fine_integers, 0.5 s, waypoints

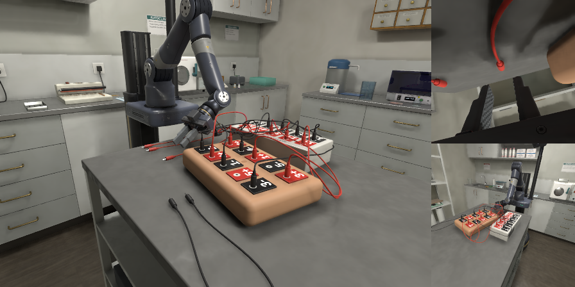R 502 -181 899, 8 -85 -53, 100 9 1, 29. Base. Camera 1148 -602 1170, -70 63 -34, 66 75 2
50179,-18077,89935,15184,16620,-8375,2864,0,0,0

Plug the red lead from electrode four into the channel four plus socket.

50523,-21806,86945,15184,16629,-8366,2864,-39,-10,1
